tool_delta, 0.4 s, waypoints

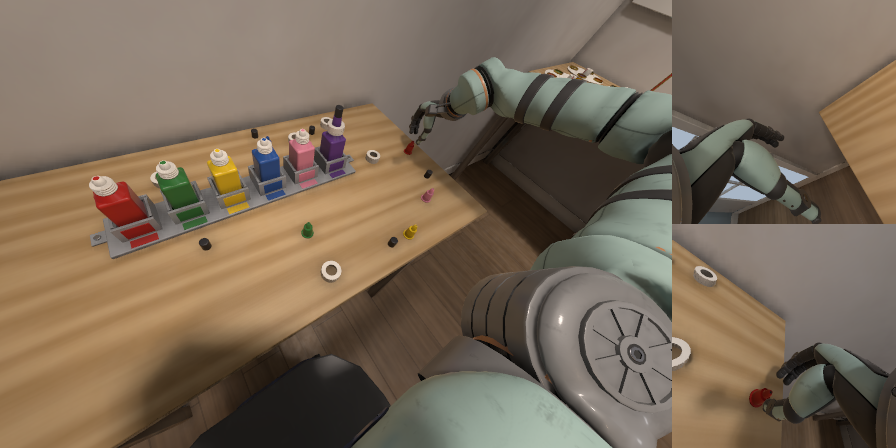R 279 349 540, 0 100 0, -13 0 99, 30, tips 13 18 104, 18 61 105, 4 61 105. L -487 122 -44, 0 100 0, 77 0 -64, 81, tips 13 10 103, 18 -89 104, 3 -90 105. Base. Camera 407, 14 83 55, 99 -17 0

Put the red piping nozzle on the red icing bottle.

R500500524500500500501t500501500i500499500m500499500 L500500500 B500500500
